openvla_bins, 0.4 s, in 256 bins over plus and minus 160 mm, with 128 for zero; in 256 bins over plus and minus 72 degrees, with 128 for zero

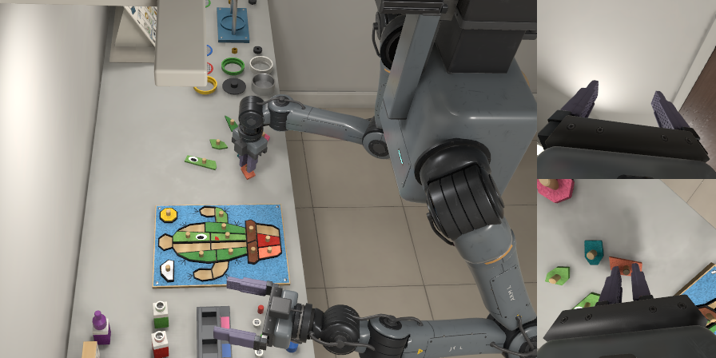R -60 -42 1938, -8 65 75, 71 57 -41, 21. L -75 233 1211, -98 -17 8, -18 74 -65, 94. Base. Camera 1470, 8 -65 -75

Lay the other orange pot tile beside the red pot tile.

127 133 134 128 128 128 56 128 128 128 128 128 128 255 128 128 128
